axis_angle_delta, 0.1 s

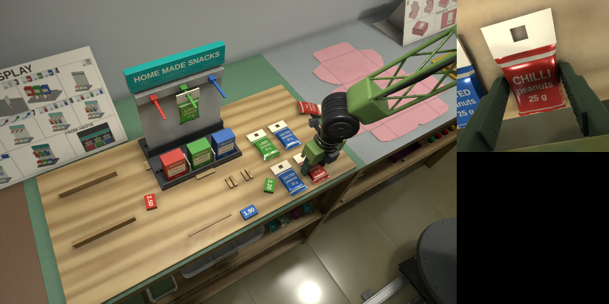R 876 16 24, 0 -1 -100, -75 -66 1, 59. Base. Camera 1066 561 806, 8 -57 -82, -98 -21 5

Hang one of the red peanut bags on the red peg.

position: 0.2 0.1 0.6; rotation: 0.02 -1.00 0.00 0.5; gripper: 5.3
base: 0.0 0.0 0.0
